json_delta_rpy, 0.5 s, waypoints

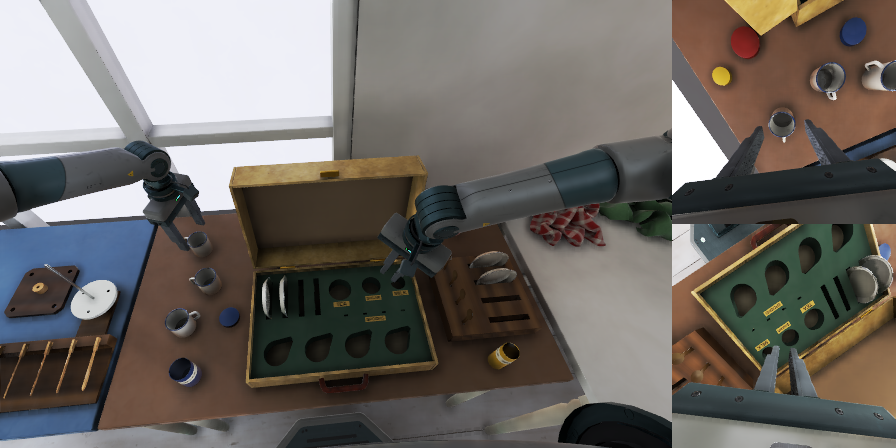R 474 -165 149, 13 15 -98, 65 73 20, 18. L 670 337 90, 0 0 -100, -95 31 0, 76. Base. Head -5 53. Camera 131 -6 802, 60 -6 -80, -9 -100 0

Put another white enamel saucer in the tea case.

{"right": {"position": {"x": -4.0, "y": -221.4, "z": 5.3}, "rotation": {"roll": -0.2, "pitch": 0.1, "yaw": -36.9}}, "left": {"position": {"x": 0.1, "y": -0.4, "z": 0.4}, "rotation": {"roll": 0.1, "pitch": 0.0, "yaw": 0.0}}, "base": {"forward": -0.1, "left": 0.2, "turn_left": 0.0}}
